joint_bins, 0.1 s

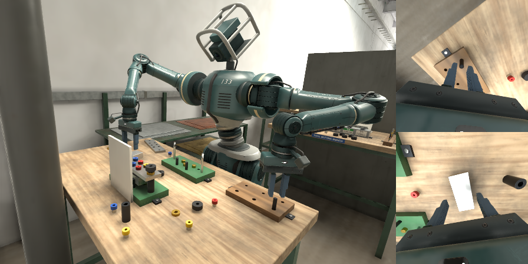R joints -55 134 32 115 -78 53 -139, 405 -261 73, 0 1 -100, 21 -98 -1, 66. L joints 93 102 -105 131 -98 82 -105, 271 407 79, -1 0 -100, 71 -71 0, 24. Torso joints 427. Base. Camera 854 651 402, -68 -69 -25, -72 69 5

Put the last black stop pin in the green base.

128 128 128 128 128 128 128 154 126 129 126 129 124 124 129 55 128 128 128 128
